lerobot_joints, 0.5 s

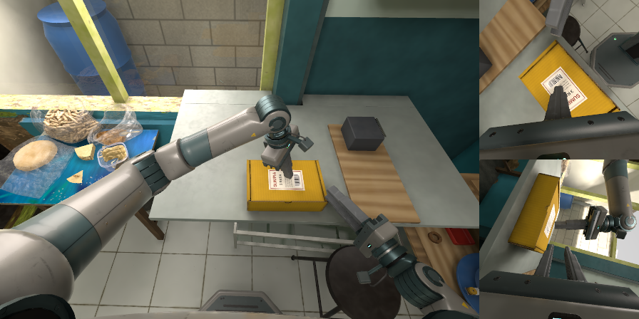R joints -35 44 -7 131 -38 -3 -27, 435 -250 137, 87 49 -12, 5 14 99, 28. L joints 51 4 -63 96 -124 95 133, 523 -142 103, -1 -31 -95, -84 51 -16, 0. Torso joints 837. Base. Head 2 53. Camera 128 0 703, 60 2 -80, 3 -100 0
{"right_j1.pos": -35.2, "right_j2.pos": 44.3, "right_j3.pos": -7.0, "right_j4.pos": 131.1, "right_j5.pos": -38.3, "right_j6.pos": -2.6, "right_j7.pos": -27.2, "right_grip.pos": 22, "left_j1.pos": 51.3, "left_j2.pos": 4.1, "left_j3.pos": -63.4, "left_j4.pos": 96.1, "left_j5.pos": -124.1, "left_j6.pos": 94.7, "left_j7.pos": 133.3, "left_grip.pos": 0, "t1.pos": 836.6, "forward.pos": 0.0, "left.pos": 0.0, "turn_left.pos": 0.0, "pan.pos": 1.9, "tilt.pos": 53.1}

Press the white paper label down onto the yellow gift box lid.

{"right_j1.pos": -43.3, "right_j2.pos": 52.8, "right_j3.pos": 9.6, "right_j4.pos": 128.2, "right_j5.pos": -31.8, "right_j6.pos": 16.2, "right_j7.pos": -22.1, "right_grip.pos": 55, "left_j1.pos": 51.3, "left_j2.pos": 2.3, "left_j3.pos": -64.1, "left_j4.pos": 94.0, "left_j5.pos": -125.0, "left_j6.pos": 93.9, "left_j7.pos": 133.3, "left_grip.pos": 0, "t1.pos": 836.5, "forward.pos": 0.0, "left.pos": 0.1, "turn_left.pos": 0.0, "pan.pos": 2.0, "tilt.pos": 53.0}
